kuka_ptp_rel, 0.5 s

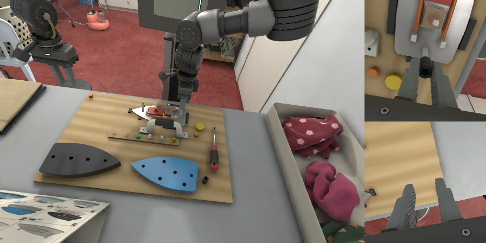R joints 118 37 -126 108 -65 15 -25, 510 -300 964, 0 0 -100, 5 -100 0, 28. L joints 99 11 -112 118 -68 -1 -69, 414 87 875, 0 0 -100, -100 -10 0, 16. Torso joints 714. Camera 937 119 1367, -66 -3 -75, -17 98 11

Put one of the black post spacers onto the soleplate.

L: PTP_REL {A1 -2.18, A2 -0.37, A3 -1.18, A4 -1.20, A5 0.59, A6 -2.17, A7 -0.93}
L: GRIP(10.8)
